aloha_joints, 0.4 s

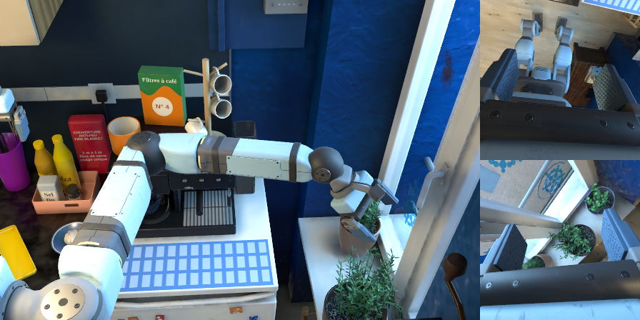R joints 90 9 84 99 83 47 31, 303 -877 1333, -31 -70 -65, -73 61 -31, 94. L joints 113 11 -88 91 -67 96 -98, 509 -44 1437, 0 0 -100, 0 -100 0, 94. Torso joints 483. Camera -387 -528 2120, 75 -5 -66, -6 -100 1
[1.973, 0.193, -1.534, 1.587, -1.172, 1.672, -1.718, 1.00, 1.578, 0.161, 1.463, 1.725, 1.445, 0.815, 0.546, 1.00, 0.483]

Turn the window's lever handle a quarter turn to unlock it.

[1.973, 0.192, -1.535, 1.587, -1.172, 1.673, -1.718, 1.00, 1.469, 0.185, 1.463, 1.599, 1.528, 0.625, 0.452, 1.00, 0.483]
